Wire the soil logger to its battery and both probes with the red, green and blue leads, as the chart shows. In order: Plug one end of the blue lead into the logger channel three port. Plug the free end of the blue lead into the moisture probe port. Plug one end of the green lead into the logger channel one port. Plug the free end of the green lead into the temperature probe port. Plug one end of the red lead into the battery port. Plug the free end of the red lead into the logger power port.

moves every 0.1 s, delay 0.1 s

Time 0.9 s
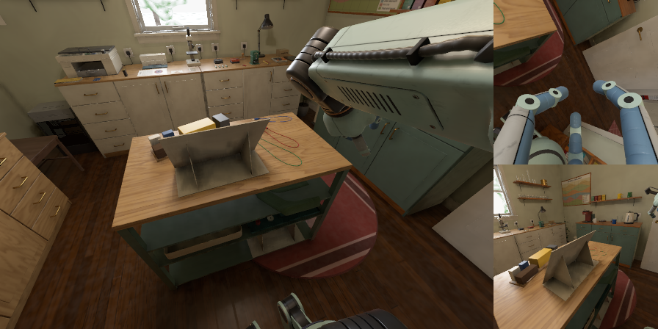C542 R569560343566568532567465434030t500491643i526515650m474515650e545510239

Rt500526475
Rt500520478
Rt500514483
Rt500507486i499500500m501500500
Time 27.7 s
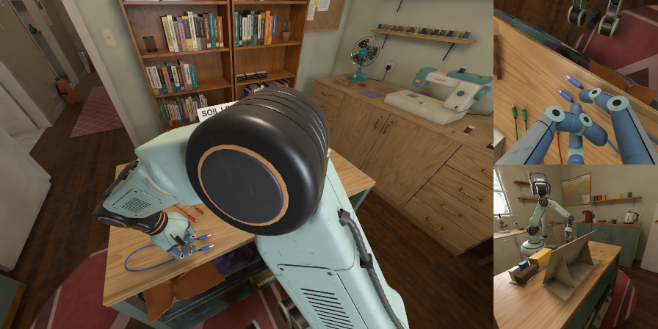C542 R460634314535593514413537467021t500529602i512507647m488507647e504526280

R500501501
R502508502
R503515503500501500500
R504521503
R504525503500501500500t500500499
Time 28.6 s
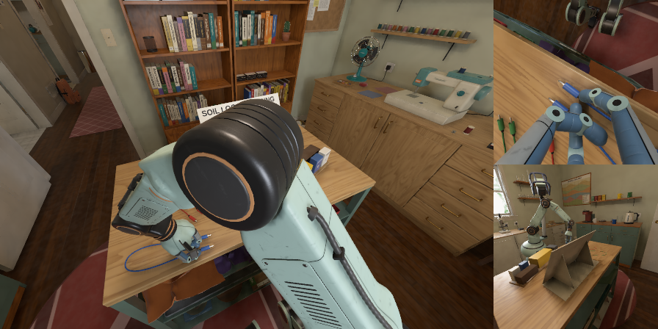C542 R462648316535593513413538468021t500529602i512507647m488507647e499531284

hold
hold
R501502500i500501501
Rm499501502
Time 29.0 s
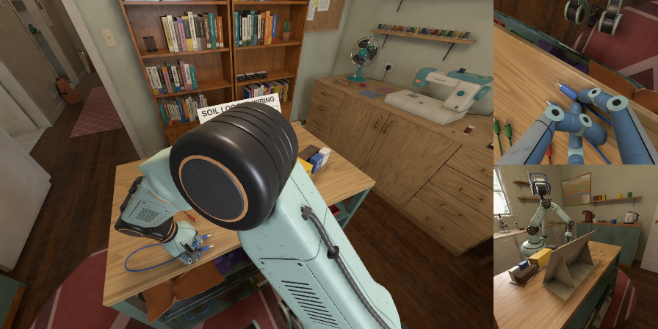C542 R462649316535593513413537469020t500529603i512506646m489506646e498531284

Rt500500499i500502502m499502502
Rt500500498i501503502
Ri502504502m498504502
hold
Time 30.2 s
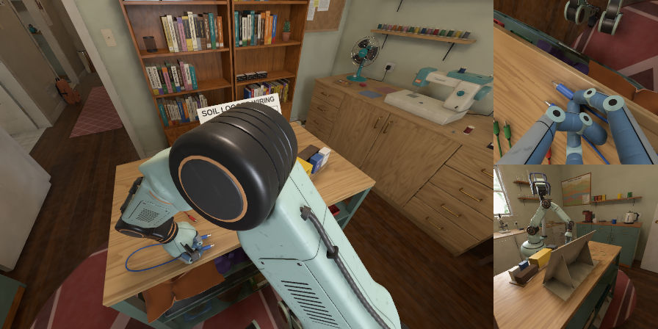C542 R462649316535593513413537468013t500529603i508501644m493501644e498531284

hold
hold
R500491500
R501482501
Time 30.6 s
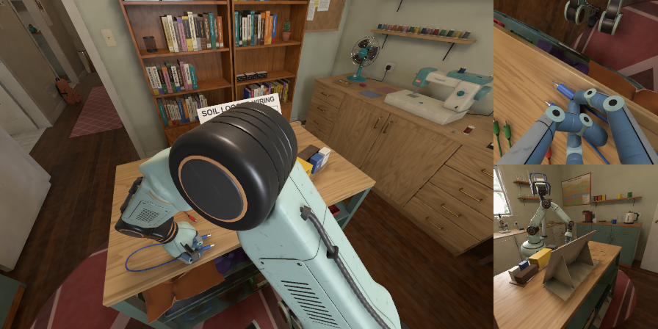C542 R462648316535593513413537468013t500529601i508501644m493501644e499530284

R505474502
R507470503
R507473503
R506481503
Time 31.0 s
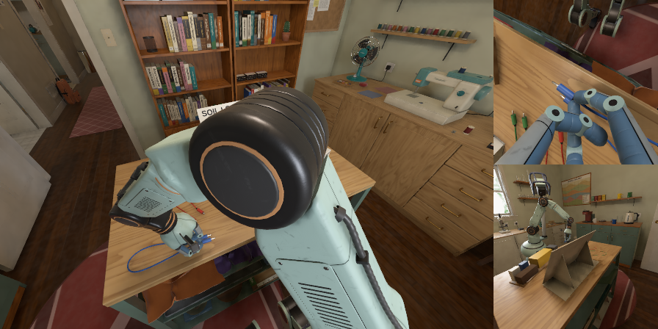C542 R464636317535593513413537468013t500528602i508501644m493501644e506525281

R503491502
R501497500
hold
hold
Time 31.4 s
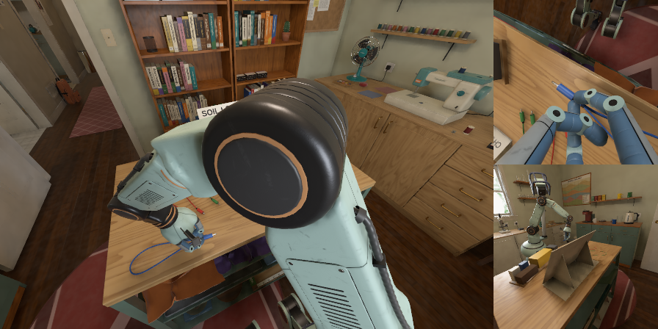C542 R465633317535593513413537468013t500529601i508501644m493501644e507524281

R498496502500503500500
R496490504500506500500
R495485506500508500500
R494481507500510500500
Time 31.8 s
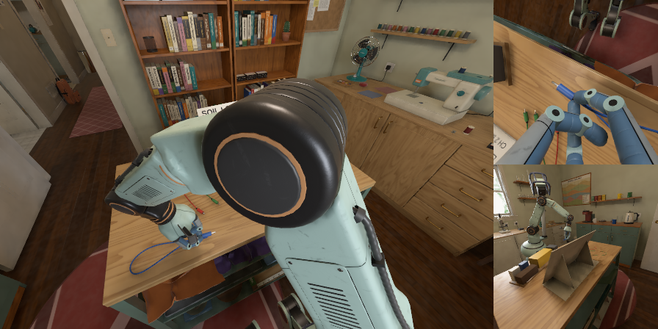C542 R464630318536593510411537475013t500529601i508501644m493501644e508524281

R493478509500513500500
R493476510500516500500t500500501
R494475510500517499500t500500499
R494476510500517499500
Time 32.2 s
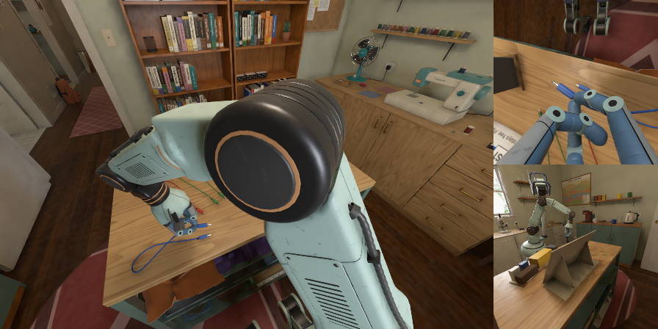C542 R461619322537593502407537496012t500529602i507501644m493501644e507525283

R495478509500518500500
R497481508500518500500
R498483507500517500500t500500501
R498484507500517500500
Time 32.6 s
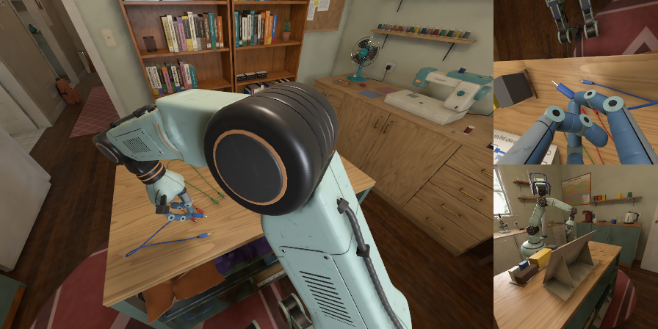C542 R460610325536593492409537520012t500529601i507502644m493501644e507527286

R499485506500518500500
R501486506500518500500
R502488505500518499500
R503489504500518499500
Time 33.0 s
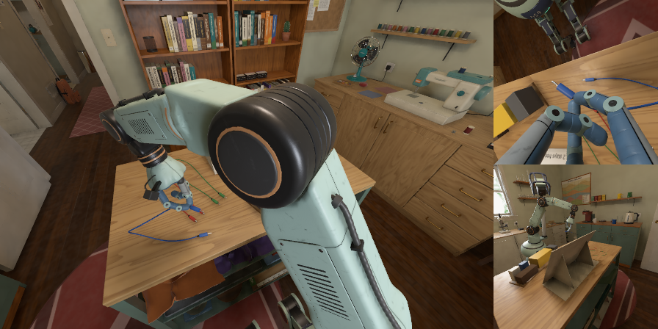C542 R460604328533593482418537544012t500528602i507502644m493501644e507527288

R503490504500518500500
R505491504500518500500
R505492504500518500500
R506493504500517500500
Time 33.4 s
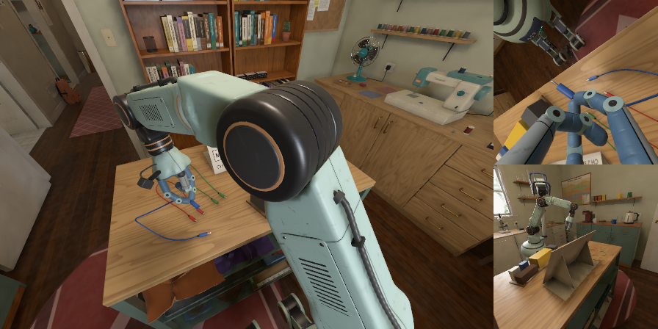C542 R461600329527593474434537565012t500529602i507502644m493501644e510527290

R507494503500517500500
R508495503500518500500
R508496502500518500500
R509497502500518500500
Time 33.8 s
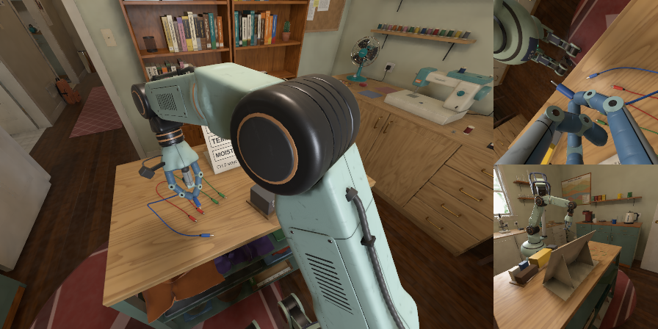C542 R464598330519593468453537580012t500529602i507502644m494501644e513525290

R511498502500518500500
R512498502500518500500
R513499502500518500500
R513500502500518500500
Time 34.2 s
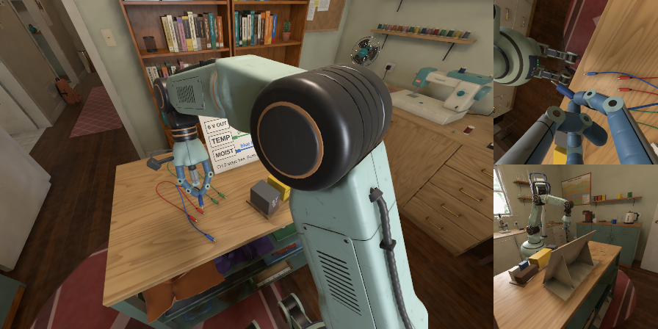C542 R469597331509593464477537590012t500529602i507502644m494501644e519522289

R513500502500518500500
R513500501500516500500
R514501501500516500500
R514502501500515499500
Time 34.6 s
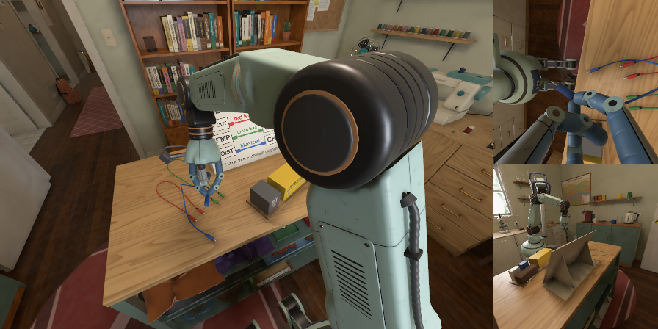C542 R475597331499593463500537593012t500529602i507502644m494501644e524519286

R512502502500513499500
R510501501500511500500
R508501501501508500500
R506501500501505500500
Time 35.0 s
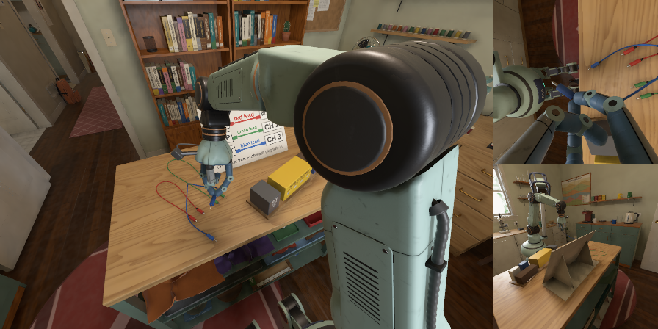C542 R479598332494593464516537591012t500528602i507502644m494501644e528518284

R503501500500503500500
hold
hold
hold
R506499502500501500500
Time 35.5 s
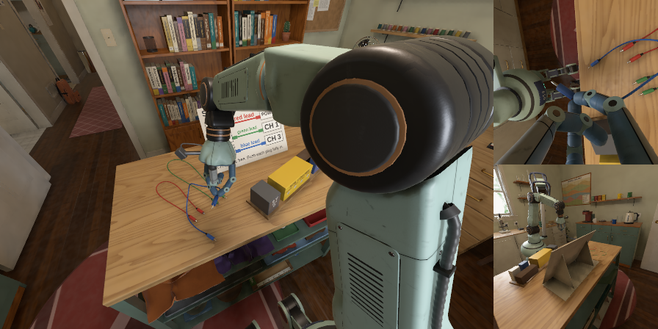C542 R480598332493593464519537591012t500529602i507502644m494501644e528517283

R513497505500502500500
R520497508500504500500
R525497509500506499500
R532497511501510499500
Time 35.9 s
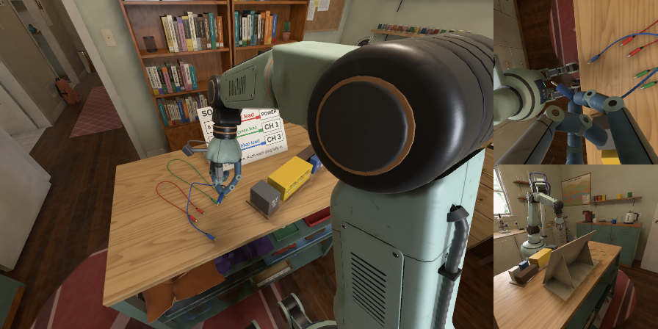C542 R486597334491593464523537590012t500529602i507502644m494501644e531516282

R537498512501513500500
R540500511501515500500
R539501511500517499500
R536502509500518499500
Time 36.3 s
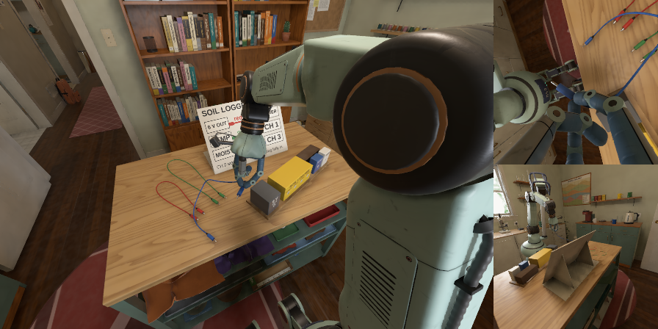C542 R502597339483593468541536584012t500529602i507502644m494501644e535514279

R534504508501518499500
R531505508501517498500
R530505507500518499500
R528506507500518499500
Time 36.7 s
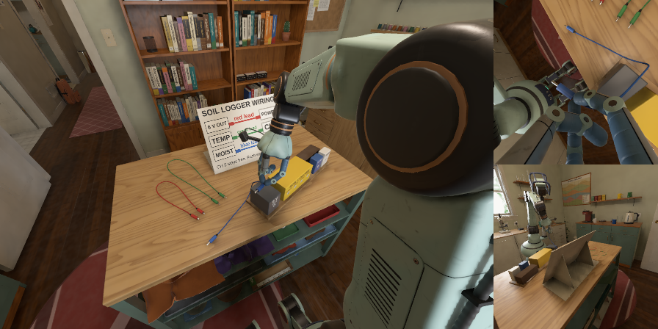C542 R517598343476593473562536570012t500529602i507502644m494501644e538514277

R527507506501518499500
R526507507501518499500
R526507506500517499500
R526509507500518499500
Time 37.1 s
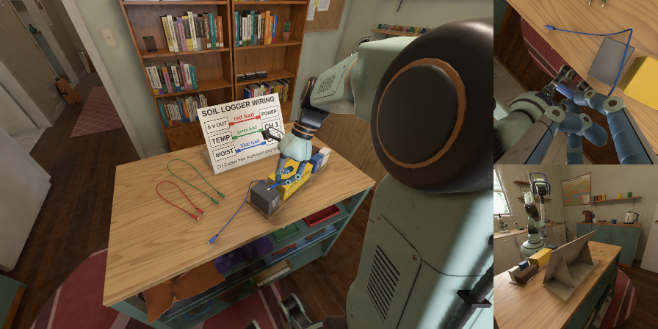C542 R529601347470594481579535550012t500528602i507502644m494501644e540513277

R525509506500518499500
R524509507500518499500
R523510507500518499500
R523511507500518499500
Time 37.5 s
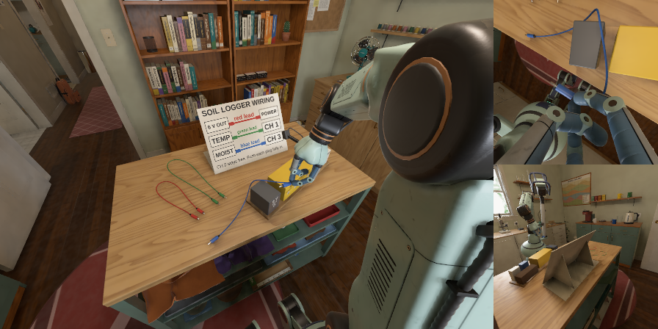C542 R540605350467594490590535527012t500529602i507502644m494501644e542514279

R523511507501518499500
R523512508500518498500
R521513508500518499500
R522514509500518499500
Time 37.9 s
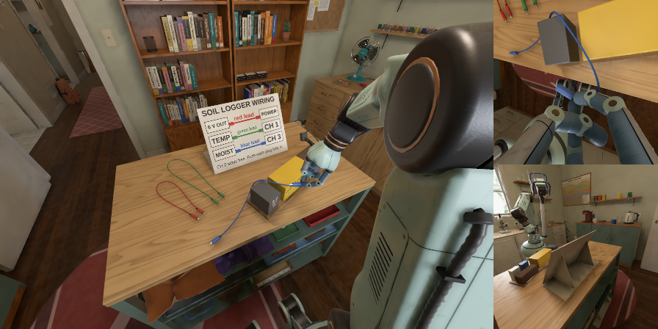C542 R550610353466594499594534501012t500529602i507502644m494501644e544514281

R522514509500518499500
R521515510500518499500
R521515511501518499500
R522517512500518499500
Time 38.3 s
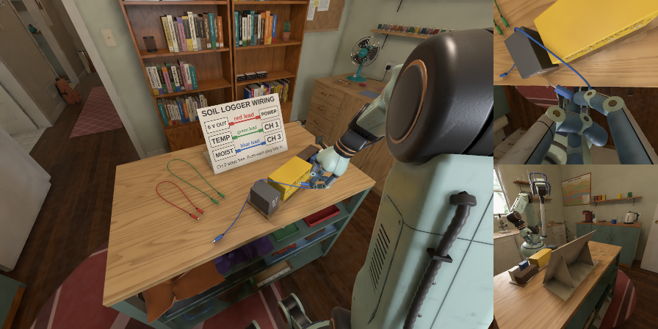C542 R559617358467594508591534475012t500529602i506502644m494501644e547516285

R522518513500518498500
R522520515500518499500
R522521516500518499500t500500501
R521522518500517499500
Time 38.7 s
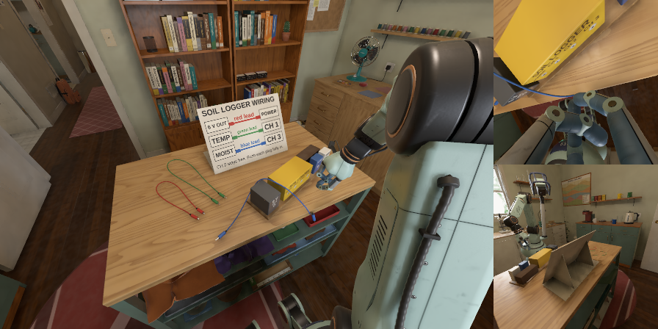C542 R569625364471594516581533451011t500529602i505502643m494501643e552519292

R519522518500515499500
R517521517500513499500
R513518515501510499500
R510514512501508499500t500500499
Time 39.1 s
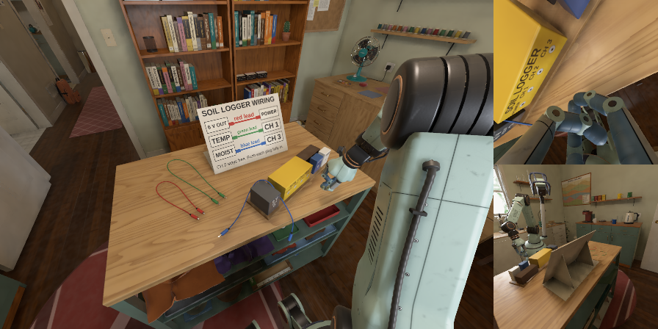C542 R577635372476595521569532435011t500529603i505502643m494501643e556524300

R507509508500505499500t500499498
R503505504
hold
R500500500t500500501
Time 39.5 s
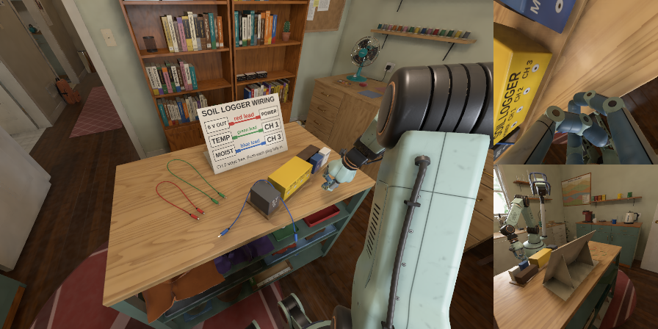C542 R580638375478595523565532431010t500528601i505502643m494501643e557525302

hold
hold
hold
Rt500500501
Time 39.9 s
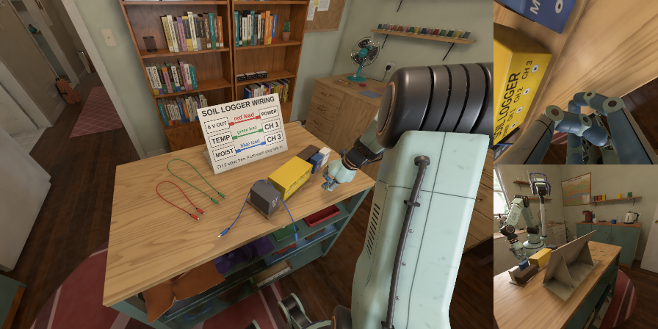C542 R580638375478595523565532431010t500528602i505502643m494501643e557525302

hold
Rt500500499
Rt500500498
hold
